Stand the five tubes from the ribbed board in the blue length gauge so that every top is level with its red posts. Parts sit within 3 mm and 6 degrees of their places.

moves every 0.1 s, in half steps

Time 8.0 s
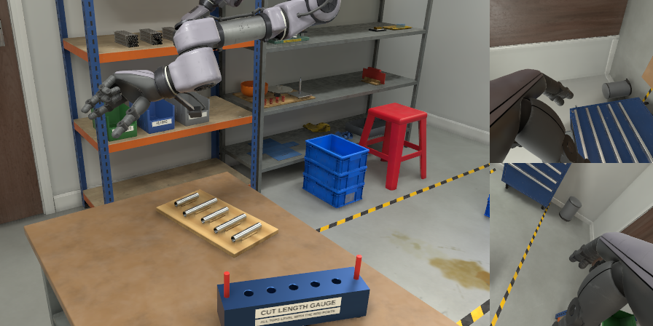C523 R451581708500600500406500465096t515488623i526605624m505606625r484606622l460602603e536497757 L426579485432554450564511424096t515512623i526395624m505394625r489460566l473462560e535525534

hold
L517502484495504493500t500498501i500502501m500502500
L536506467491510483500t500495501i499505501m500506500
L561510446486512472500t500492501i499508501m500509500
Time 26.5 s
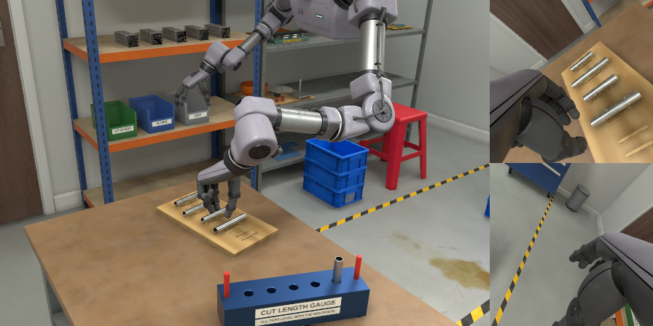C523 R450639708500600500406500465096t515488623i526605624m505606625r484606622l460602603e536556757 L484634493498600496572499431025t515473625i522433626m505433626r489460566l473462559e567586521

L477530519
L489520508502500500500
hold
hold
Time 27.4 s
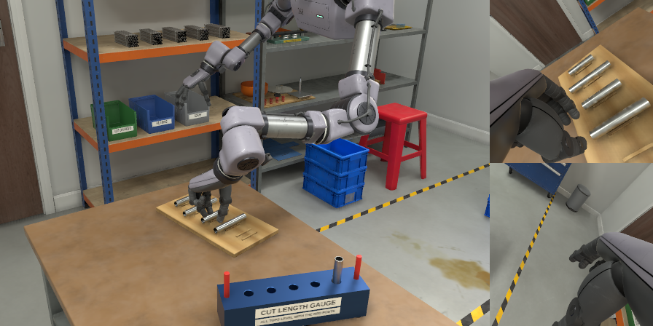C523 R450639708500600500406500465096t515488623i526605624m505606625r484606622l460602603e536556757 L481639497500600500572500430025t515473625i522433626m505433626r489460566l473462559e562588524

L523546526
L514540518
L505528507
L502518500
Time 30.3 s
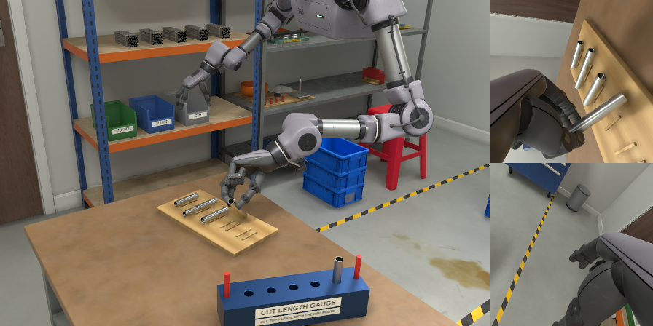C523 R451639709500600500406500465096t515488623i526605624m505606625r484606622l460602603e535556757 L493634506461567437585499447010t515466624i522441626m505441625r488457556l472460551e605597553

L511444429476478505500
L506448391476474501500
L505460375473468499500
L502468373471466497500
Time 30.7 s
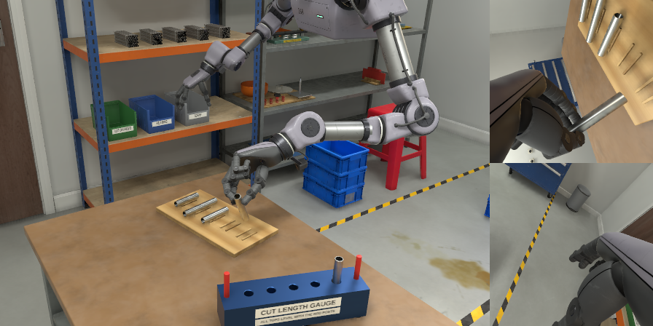C523 R451639708500600500406500465096t515488623i526605624m505606625r484606622l460602603e535556757 L496623485473554420593493464010t515466624i522441626m505441625r488457556l472460551e605594544

L502474371469464498500
L501480367469462498500
L500484364469464498500
L501488365471466499500
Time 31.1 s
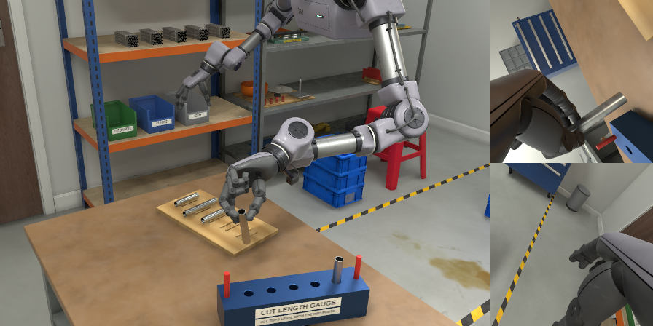C523 R451639708500600500406500465096t515488623i526605624m505606625r484606622l460602603e536556757 L497617457496535406599486491010t515466624i522441626m505441625r488457556l472460551e594593534

L505494375476472501500
L505500387482480499500
L507504409489488498500
L506508438
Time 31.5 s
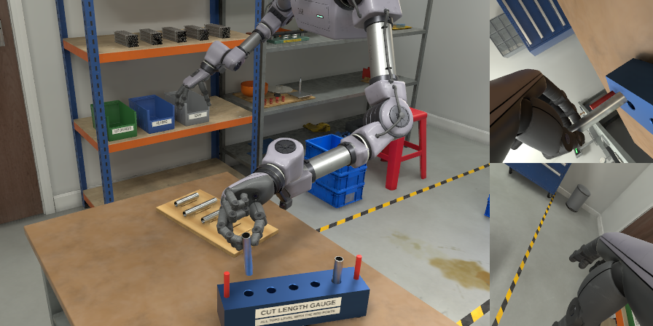C523 R451639708500600500406500465096t515488623i526605624m505606625r484606622l460602603e536556757 L499616433511523403599486508010t515466624i522441626m505441625r488457556l472460551e582591526

L505508464
L503506485
hold
hold
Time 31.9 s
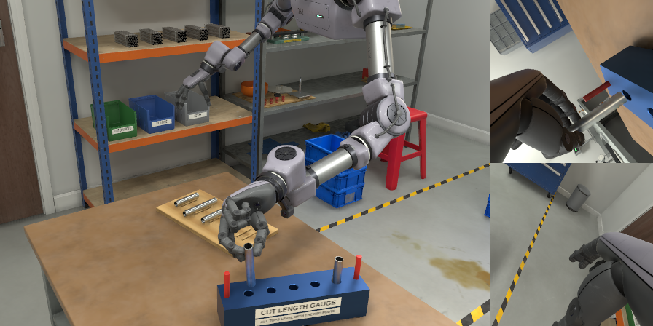C523 R451639708500600500406500465096t515488623i526605624m505606625r484606622l460602603e536556757 L499617429511522403599486508010t515466624i522441626m505441625r488457556l472460551e580589524

hold
L498506492
L495512487500500498500
L493512485
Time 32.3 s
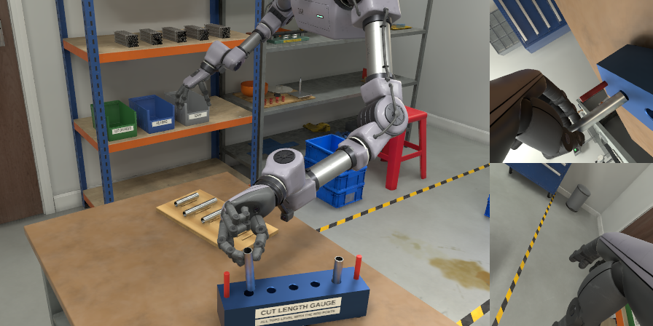C523 R451639708500600500406500465096t515488623i526605624m505606625r484606622l460602603e536556757 L499619427511522403598485508010t515466624i522441626m505441625r488457556l472460551e579589524

L493508487500500498500
L496504491
L497504493
L497504494
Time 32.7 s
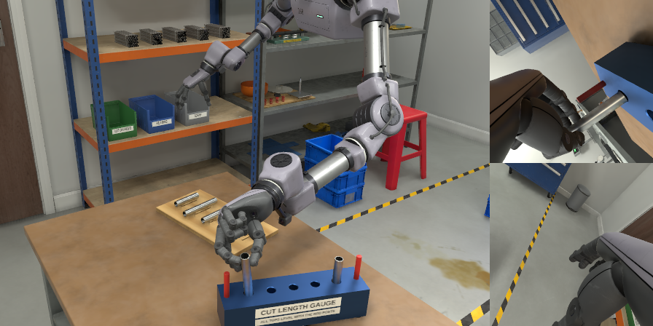C523 R451639708500600500406500465096t515488623i526605624m505606625r484606622l460602603e536556757 L498620425512522403598484508010t515466624i522441626m505441625r488457556l472460551e576589523

hold
L500502500496500503500
L501504504493500503500
L503506504
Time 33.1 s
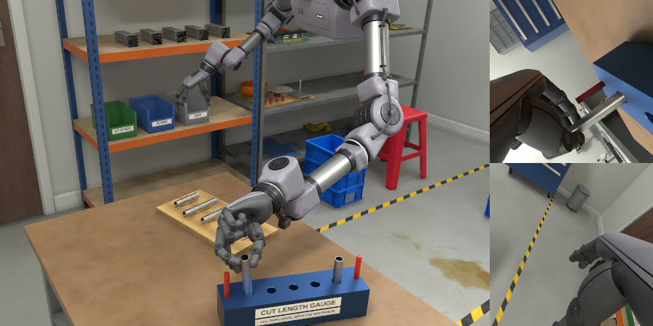C523 R451639708500600500406500465096t515488623i526605624m505606625r484606622l460602603e536556757 L498621425512519402599486509010t515466625i522441626m505441625r488457556l472460551e576589523

hold
L500500500
hold
hold
L503502506493500503500
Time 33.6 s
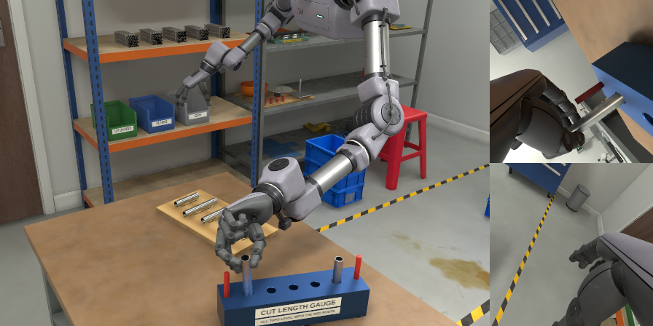C523 R451639708500600500406500465096t515488623i526605624m505606625r484606622l460602603e536556757 L498621425511518402599486509010t515466625i522441626m505441625r488457556l472460551e576589523

L506506511485500507500
L509514513483500509500
L507514513483500509500
L504520511485500507500t501482494i499510496
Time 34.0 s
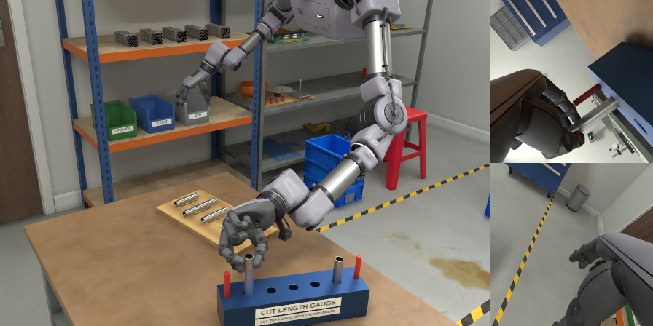C523 R451639708500600500406500465096t515488623i526605624m505606625r484606622l460602603e536556757 L499623428511507401599493511010t515466625i522441626m505441625r488457556l472460551e578589523

L504524509489502506500
L501524504493502503500
L500524500
L500524500
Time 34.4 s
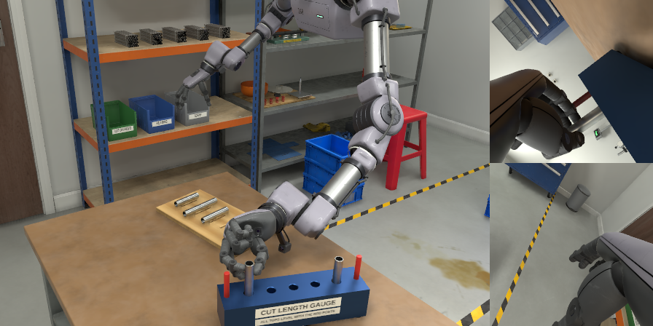C523 R451639708500600500406500465096t515488623i526605624m505606625r484606622l460602603e536556757 L500628429510502401599496510010t515466625i522441625m505441625r488457556l472460551e576589523

L500524502
L500518500
L500510498
hold
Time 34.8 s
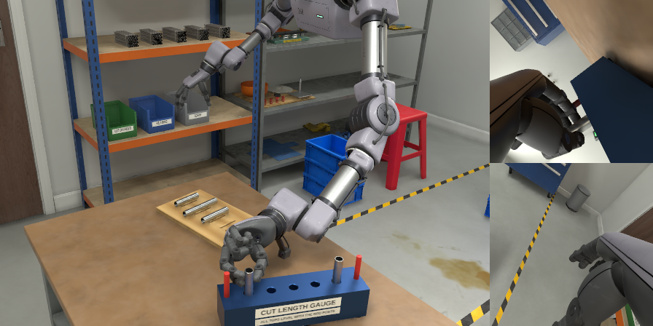C523 R451639708500600500406500465096t515488623i526605624m505606625r484606622l460602603e536556757 L500631429510502401599496510010t515466625i522441625m505441625r488457556l472460551e574589523

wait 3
Lt501486496i499507498m500507497
L500498502t500495499i500503499m500503499
Lt500501500i500499500m500499500
L501498504
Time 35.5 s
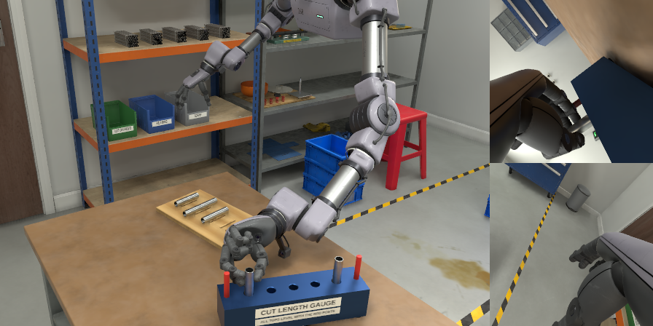C523 R451639708500600500406500465096t515488623i526605624m505606625r484606622l460602603e536556757 L500631429510503401599496510012t515468625i522440625m505441625r488457556l472460551e574589523

L500496510i500499500m500499500
L497494519t500500499i500499500m500499500
L494488532t500503500i500497500m500497500
L490484543t500506500i501494500m500494500r500501504l500501503
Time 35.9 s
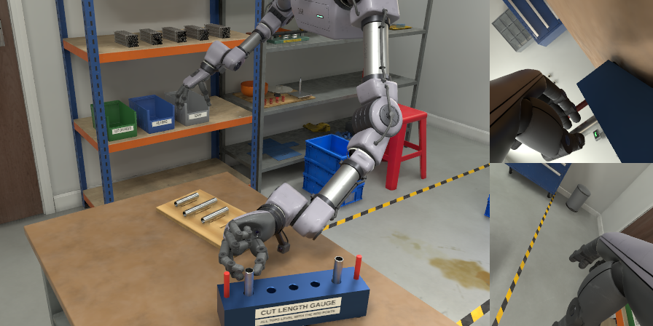C523 R451639708500600500406500465096t515488623i526605624m505606625r484606622l460602603e536556757 L499629433510503401599496510015t515469624i522438626m505439625r488457556l472460551e577591526

L482482556506502499500r500502506l500501504
L478482567511504496500t500503500r500503507l500501505
L481484563517508495500r500501505l500501505
L485488552521510492500m500499500r500500504l500501504
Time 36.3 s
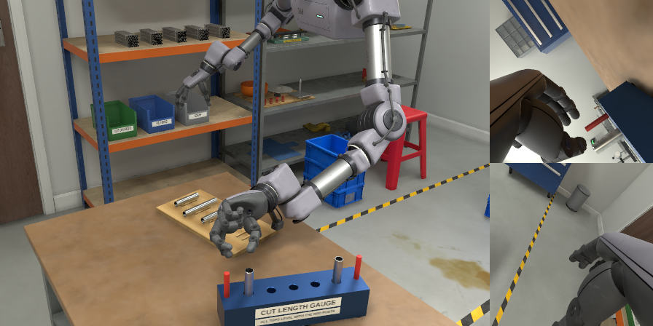C523 R451639709500600500406500465096t515488623i526605624m505606625r484606622l460602603e536556757 L495626446507511401600493506025t515474625i522433625m505434625r489460563l473461556e582595533

L486492541523510492500l500501503
L487494537521508492500r500500502
L488496535521508494500
L490494534523510492500l500500501
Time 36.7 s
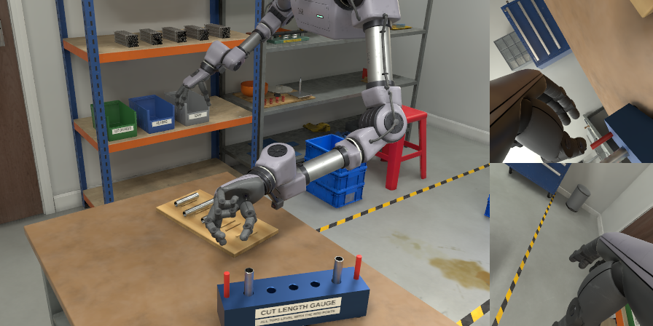C523 R451639708500600500406500465096t515488623i526605624m505606625r484606622l460602603e536556757 L492625454501527404599487498026t515474625i522433625m505433626r489460566l473462559e584597538

L488494535525510491500
L487496537527512491500
L484498544533514490500
L483498548538516487500
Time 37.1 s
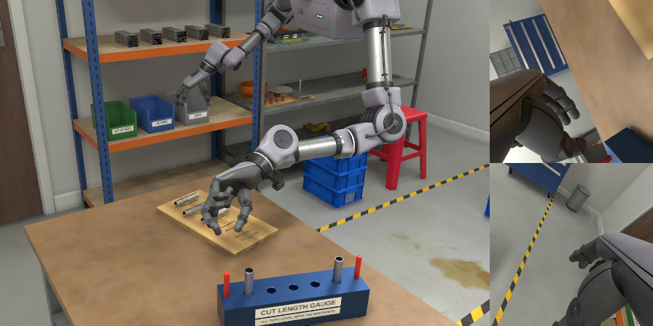C523 R451639708500600500406500465096t515488623i526605624m505606625r484606622l460602603e536556757 L489625463495546411597482485026t515474625i522433625m505433626r489460566l473462560e584598540

L480498553544520485500
L476498557550522484500
L475500560555524481500
L475502560557524481500
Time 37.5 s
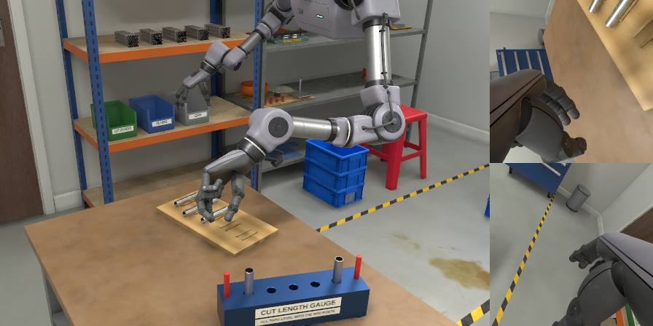C523 R451639708500600500406500465096t515488623i526605624m505606625r484606622l460602603e536556757 L484626476489573433591480464026t515474625i522433625m505433626r489460566l473462560e581595534

L473506562557524481500
L472510566559524480500
L469514571559524479500
L465520574559524479500
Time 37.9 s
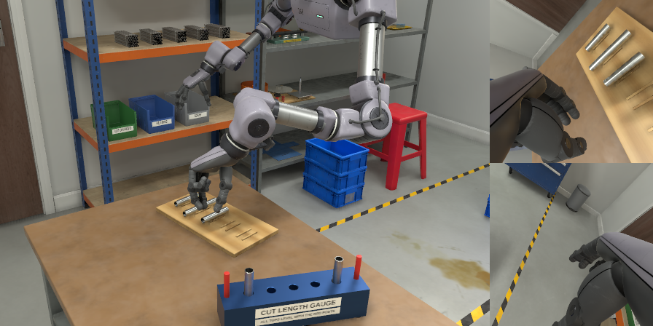C523 R451639708500600500406500465096t515488623i526605624m505606625r484606622l460602603e536556757 L478629491492595469580488441026t515474625i522433625m505433626r489460566l473462560e569592528

L467526572553520482500
L471532563542516486500
L480534547525510491500
L489532529
